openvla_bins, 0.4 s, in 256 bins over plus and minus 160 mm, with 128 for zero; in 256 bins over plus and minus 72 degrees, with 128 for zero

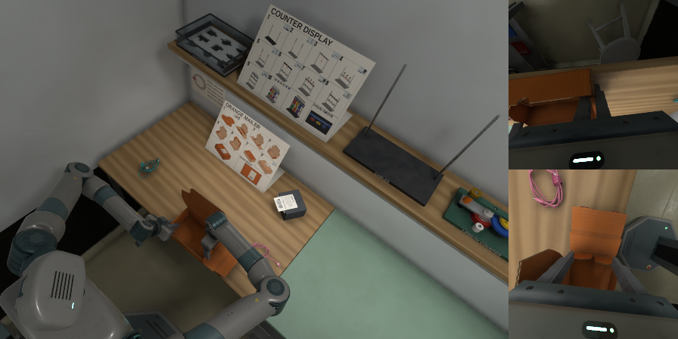R -171 343 1474, -12 56 82, -61 61 -50, 93. L -367 255 1566, 29 6 96, -79 -54 27, 10. Base. Camera 2308, 11 -56 -82

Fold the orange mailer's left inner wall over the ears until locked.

128 128 128 128 128 128 185 128 131 132 128 128 128 16 128 128 128
